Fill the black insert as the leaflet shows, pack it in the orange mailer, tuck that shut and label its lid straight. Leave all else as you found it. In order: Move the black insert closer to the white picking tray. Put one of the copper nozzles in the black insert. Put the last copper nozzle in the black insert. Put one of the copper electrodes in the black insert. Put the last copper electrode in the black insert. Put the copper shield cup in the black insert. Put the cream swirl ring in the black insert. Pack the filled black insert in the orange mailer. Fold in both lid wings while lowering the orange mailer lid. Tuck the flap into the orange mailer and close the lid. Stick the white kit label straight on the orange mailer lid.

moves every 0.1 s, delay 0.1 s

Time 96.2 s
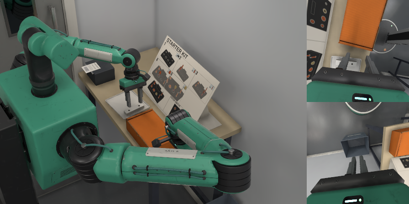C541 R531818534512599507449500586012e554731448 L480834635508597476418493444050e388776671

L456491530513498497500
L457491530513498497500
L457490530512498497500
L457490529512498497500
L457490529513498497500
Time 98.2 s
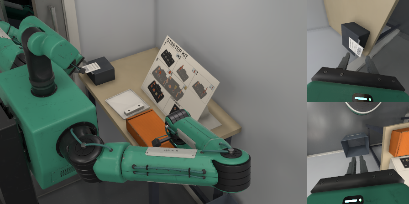C541 R531818535513599507449500586012e554731448 L417831701531569565434565462050e325738653

hold
hold
hold
hold
hold
L503504506502499501500
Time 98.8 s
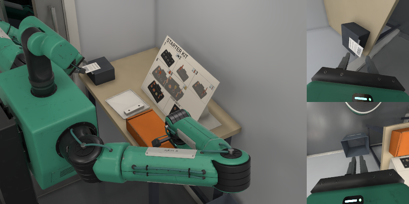C541 R531818534513599507449500586012e554731448 L417831700531569565434565462050e325738653

L505509513503498502500
L506511514
L505509513502499501500
L504508510
L503507507
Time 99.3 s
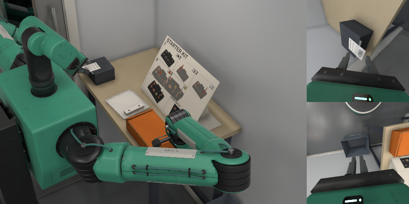C541 R531818535512599507449500586012e554731448 L420836707528568568433565463050e330743657

L501504504
hold
hold
L500498499500500500460
L500498499500500500460
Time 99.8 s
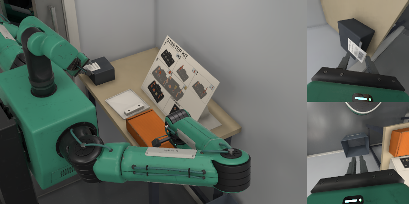C541 R531818534513599507449500586012e554731448 L421839709528567568433565463050e332745658

L500498499500500500460
L501498499501500500471
hold
hold
hold
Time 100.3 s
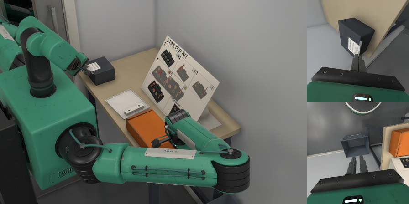C541 R531818534513599507449500586012e554731448 L420838709527567569433565463000e331745658

hold
L505495502
L508488504
L511481505
L510482504
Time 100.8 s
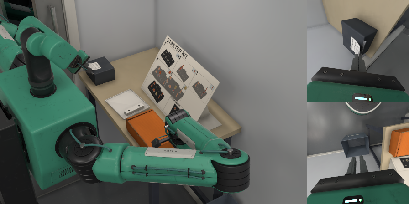C541 R531818534513599507449500586012e554731448 L422834710527567569433564463000e331744658

L508479503500500499500
L507479500
L514483487
L522489473
L528494463500500501500
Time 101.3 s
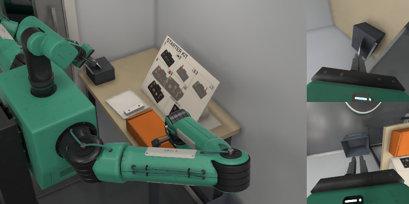C541 R531818534513599507449500586012e554731448 L429825708528567569433565463000e331744658

L530497457
L530498454
L529498454
L529498455
L529499455500500501500e539524515
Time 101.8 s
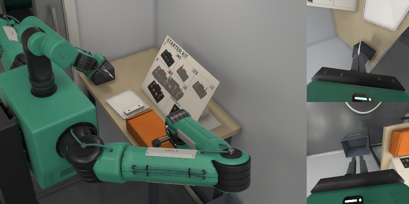C541 R531818534513599507449500586012e554731448 L445824684527568569433564463000e342753664

L529499455e542525514
L530498455e547526512
L530498455
L530498456500500501500
L529498455
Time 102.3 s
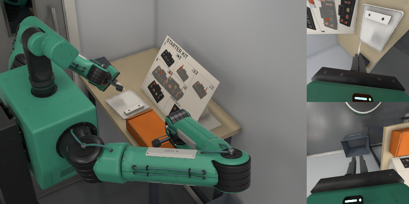C541 R531818534513599507449500586012e554731448 L461823660526568568433564463000e366767671

L529498454
L529499455
L528499456e560522489
L527498458e557516488
L525498461499500500500e561493491
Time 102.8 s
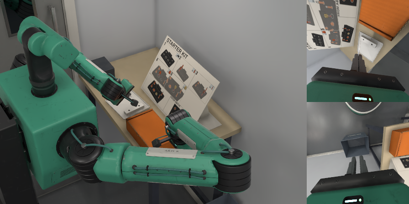C541 R531818534513599507449500586012e554731448 L477823635526568568432563462000e398782668

L526499461e572466493
L527498460500499501500e578457486
L528499458e572467477
L527502458e561479471
L522505464e547487472
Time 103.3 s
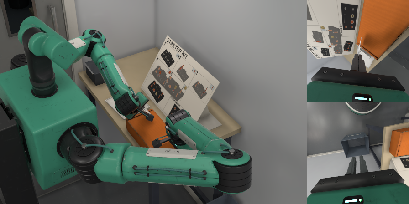C541 R532818534512599507449500586012e554731448 L492823612525569568432562462000e436769660

L515505474e533489478
L508503485e519492487
L503501495e507496495
hold
hold
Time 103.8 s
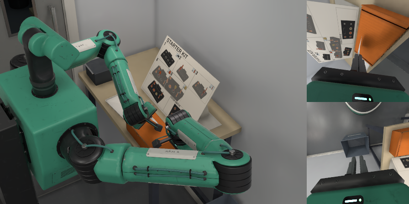C541 R532818534512599507449500586012e554731448 L499825602524569568432562461000e452764650

L498499500
hold
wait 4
L498500502
hold
hold
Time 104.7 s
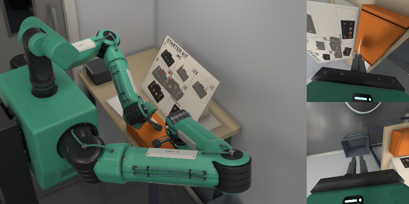C541 R532818534512599507449500586012e554731448 L498825603524569568432562461000e452764650

L499500500
L499507500e504496497
L498514500e507491496
L498515499e508489496
L497514499e509489494
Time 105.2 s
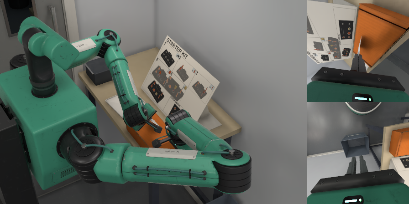C541 R532818534512599507449500586012e554731448 L498829603524569568432562461000e454762649

L495514498e509490494
L493513498e509491493
L493512497e506499494
L493512497e503505496
L493512497
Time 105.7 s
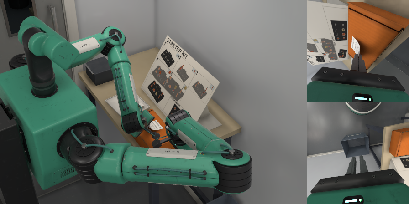C541 R532818534512599507449500586012e554731448 L496837602525569568432562462000e458758646

L494511497
L495506498
hold
hold
R495502512499500501500
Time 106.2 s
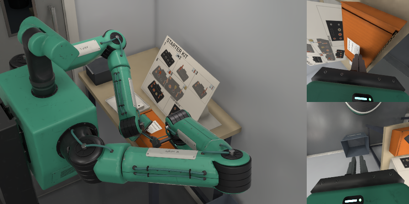C541 R531818534512599507449500586012e554731448 L494840601525569568432563462000e459761645

R491505525499500503500
R487508538498500504500
R484511546498500505500e506506557
R483512549498500506500e503508558
R483511549498500506500e499511557
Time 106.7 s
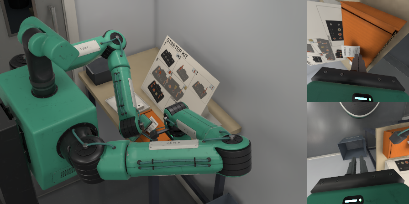C541 R527822549506600505449499586012e557733467 L494841601525569568432563462000e459761644

R483511549498500506500
R483511549498500506500
R483511549498500506500
R483512549498500505500
R484512549498500505500
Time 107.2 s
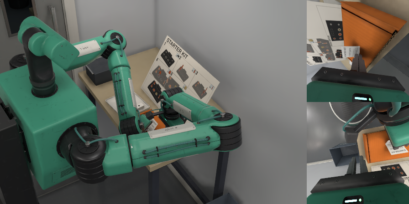C541 R518829576494600499450498586012e554740496 L494841601525569568432563462000e459761644

R484511548499500505500
R484511546499500505500
R485511542499500504500
R485510536499500503500
R485510529
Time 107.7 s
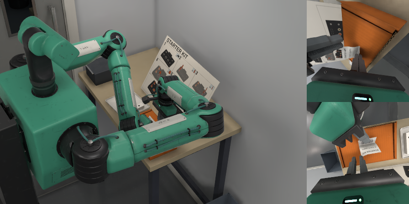C541 R509836602485599495450496586012e545751521 L494841601525569568432563462000e459761644

R487511518e486508519
R490512508
R491513501
R493512498
R495507498
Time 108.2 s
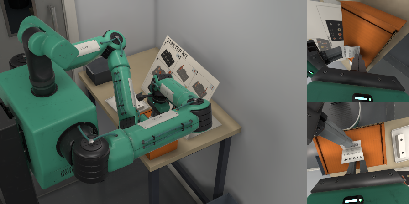C541 R503842612483598495450496586012e538756530 L494841601525569568432563462000e459761644

hold
hold
R497503498 L500499500500500500514
R497502498 L500496500
L497495498
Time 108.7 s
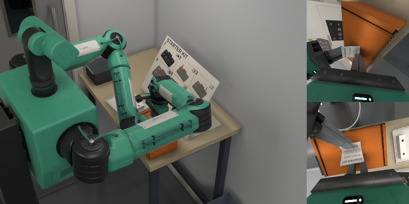C541 R503843612484599495450496587012e538756531 L494841601525569568432563462004e459761644

L492496495
L490498494
L490499494
L490498494e503498497
L489497494e505494496
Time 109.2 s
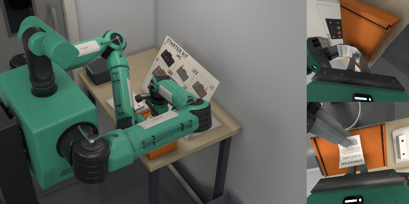C541 R502843612484599495450496586012e538756531 L491839599525569568432563461014e459762644

L489495493e506493495
L490495494e505492497
L494497497e503494498
L497498498
hold
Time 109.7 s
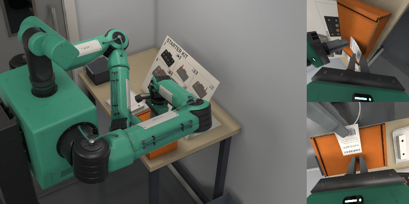C541 R502843612484599495450496586012e538756530 L486838596525569568432563462014e462758642

hold
hold
hold
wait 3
L500500498
hold
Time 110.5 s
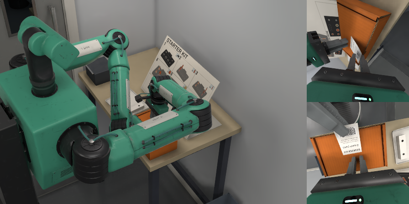C541 R502843612484599495450496586012e538756530 L486837596525569568432563461014e462758642

hold
hold
R499495499500499501500 L499499500500500500486
R503488502
R516485508500500501500
R526488513
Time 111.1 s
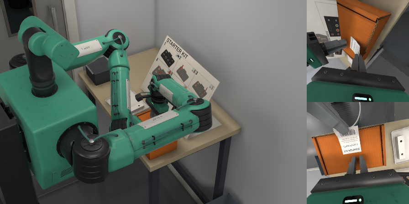C541 R503841612483598495449496586012e538756530 L486838596525569568432562461000e462758642

R525491514
R518494510 L500498499
R509496504 L500491499e504487497
L501483499e507473496
R500499499 L504479500e504471499
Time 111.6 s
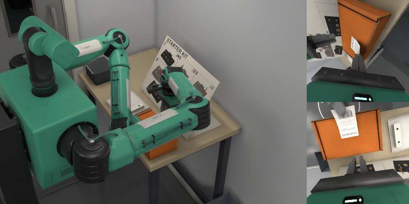C541 R514837618482598495449496586012e537755532 L486836596525569568432562461000e463756641

L507480503e503471499
L515486508e502469498
L522492511e499478501
L521495510e497489503
L516497507500500501500e497494504
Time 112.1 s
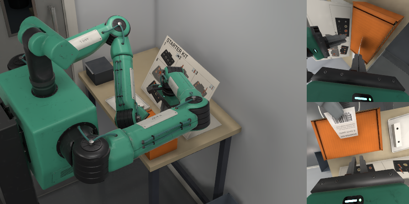C541 R514837618483598495449496586012e536755532 L493828599525569568432562462000e464741640

L509499503e499496502
Le499500502
hold
hold
hold
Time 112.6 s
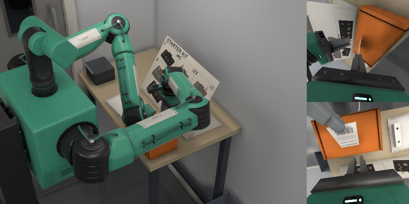C541 R514837618483598495449496586012e537755532 L497827602524569568431562462000e464740641

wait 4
R499498498
hold
hold
hold
L499506500
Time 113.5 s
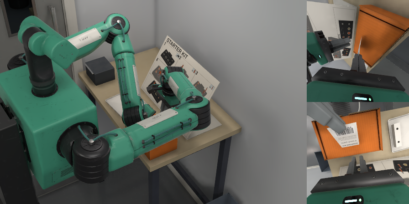C541 R514837618483598495449495586012e537755532 L497827602524569568431562462000e464740641

L498513500
L496514499499501500500
L496512497
L495511496
L494511496
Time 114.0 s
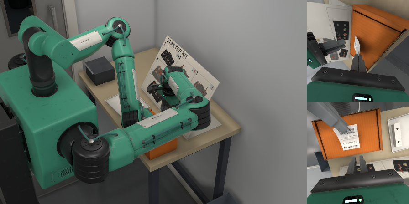C541 R514837618483598495449496586012e537755532 L496834601525570567431561462000e464744641

L494511496e503508496
L495511497
L495511497
L495510497
L496505497
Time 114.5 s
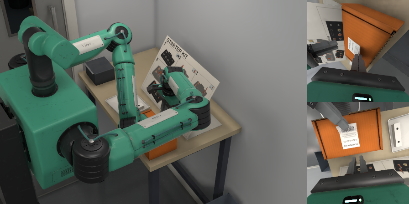C541 R514837618483598495449495586012e537755532 L493841600525570567431562462000e465749639

hold
R500500499 L498503498500500501500
hold
R498499498
R490500490498500502500
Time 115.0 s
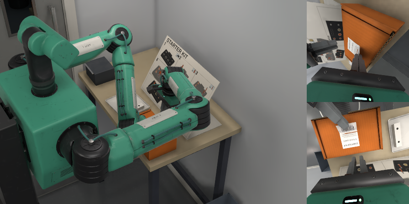C541 R514837618483598495449496586012e537755532 L493841600526569568432563462000e466750638

R481502481496500504500
R473504476494500505500
R471505474494499506500
R477507479495499505500
R486510487497500503500
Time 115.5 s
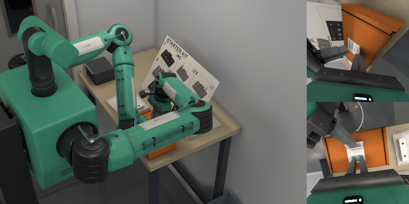C541 R502839607475596487449499586012e539757529 L493841600526569568432563462000e466750638

R492512493498500502500
R497512497
R499507499
hold
hold
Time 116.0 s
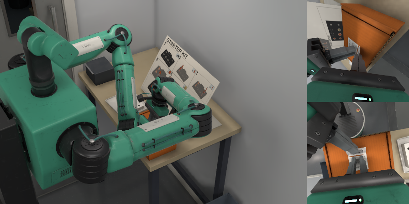C541 R499843605473595484449500586012e538760529 L493841599526568568432563462000e466750638

L499500499499500501514
L499498499
L496496497497500505500
L492497495494500509500
L490497495493500511500
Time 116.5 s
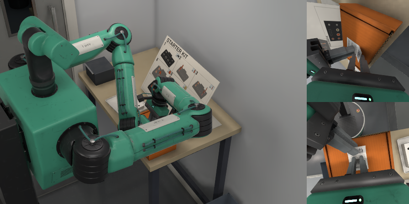C541 R499843605472595484449500586012e538760529 L492840599523572566429559460014e465750639

L491499495493500512500
L490498494493500512500e495494506
L489497493493500511500
L488498493494500511500
L490498494495500509500
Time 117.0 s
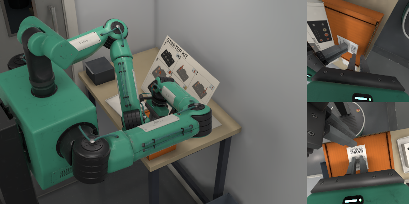C541 R499843605472595484449500586012e538760529 L487839596506583556419537455014e462747643

L494498497497500505500
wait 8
L500500500
hold
hold
L494498509496501499500
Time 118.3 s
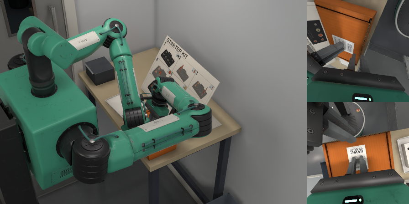C541 R499843605472595484449500586012e538760529 L485839595501585553417530454014e461747644

L488496519490501497500
L482493530485502495500
L480492535481503494500
L486494533476504492500e410489547
L495497527472505490500e406495537
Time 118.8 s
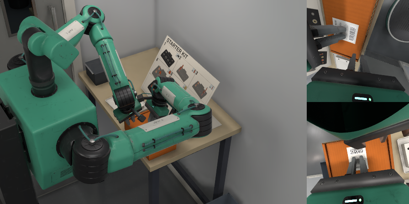C541 R499843605472595484449500586012e538760529 L477836608509595529417523450014e437742663

L505501519471505490500e419504524
R500505499 L512502513471505490540e437509513
R501498500502500498500 L516502510470505490540
R503492501503500495500 L516501510470505490540
R508491503507500489500 L516500511471504489530
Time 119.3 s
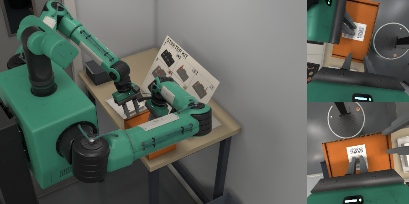C541 R499842605475596485449500586012e538759529 L482837618526593474415510449046e397744675

R512496505511500482500 L515499510472504489500
R512501505511500482500 L512505504479503491500
R509504505509500486500 L510512499486502494500
R505508502505500492500 L507516494493502498500
R502511499 L505515492
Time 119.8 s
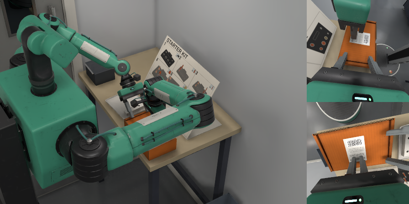C541 R505842609502600501449500586012e539750529 L489841622536571440413502451065e387758675

R500508498 L502509494
L500507495
hold
hold
R500504498 L501505496
R499503497 L501504496
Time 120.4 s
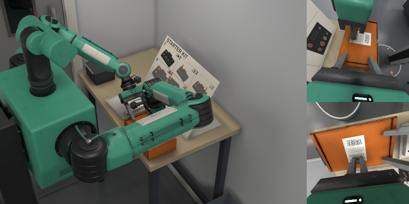C541 R505843609503600502449500586012e539751530 L489842621537571440413504451065e388761674

R493503494
R486503490 L500504495
R481503487
R481503487e499499502
R480504487e499499502 Le506501500
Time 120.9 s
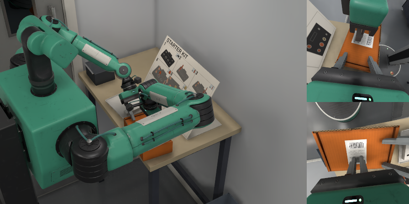C541 R500843605503600502449500586012e539750529 L489842620537570439413504452065e388761674

R480504487
R481504487
R484503488
R489501491
R494498495
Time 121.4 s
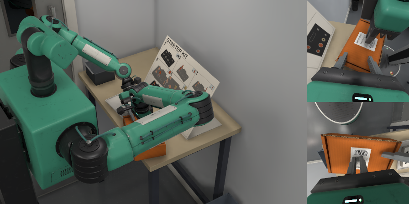C541 R492843601504600502449500586012e538749530 L489842620536570438412503452065e389761674

hold
R500498499500500501524
hold
hold
hold
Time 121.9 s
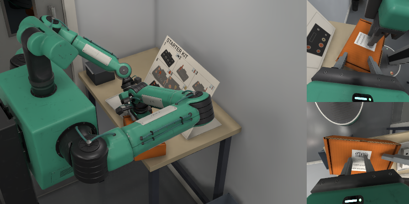C541 R491843600502600502449500586036e539749530 L489842620536570438412503452065e389761674

R501500500
R502503501
R504505502
R509503504
R515503508
